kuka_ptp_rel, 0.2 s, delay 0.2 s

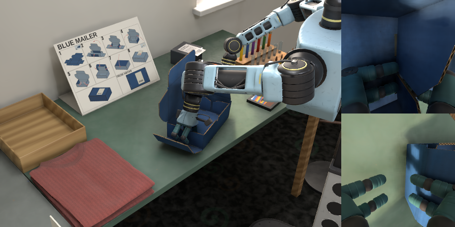R joints 73 55 -105 97 103 -46 -61, 442 -167 846, -1 47 -88, -2 88 47, 34, tips 19 -25 110, 19 25 110, -19 25 110, -19 -25 109. L joints 79 6 -124 70 82 -77 -17, 455 117 796, 0 42 -91, -1 91 42, 0, tips 19 9 108, 19 -7 105, -19 -7 105, -19 10 108. Torso joints 757. Base. Camera -128 1197 1807, 41 -70 -58, -86 -51 0

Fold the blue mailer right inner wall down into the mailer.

R: PTP_REL {A1 1.22, A2 -0.65, A3 0.40, A4 1.66, A5 -1.04, A6 -0.81, A7 3.13}
R: GRIP(33.4)
